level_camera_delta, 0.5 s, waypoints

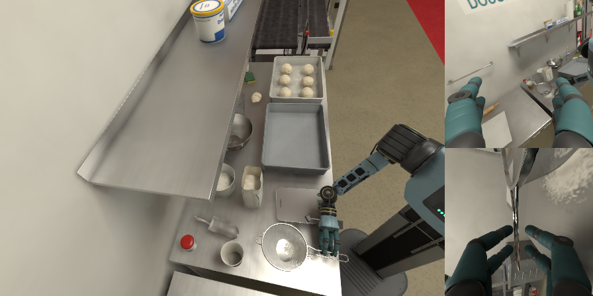R 274 990 211, -21 24 -95, -2 97 25, 18, tips 19 -16 131, 19 17 131, -19 17 131, -19 -17 131. L 524 440 -241, -81 12 58, 58 36 73, 112, tips 19 66 131, 19 -66 131, -19 -66 131, -19 66 131. Camera 1050, -11 79 60, 99 14 0

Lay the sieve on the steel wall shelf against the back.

R499500496500500500484t500510500i500493500m500493500r500507500 L500500500500500500500
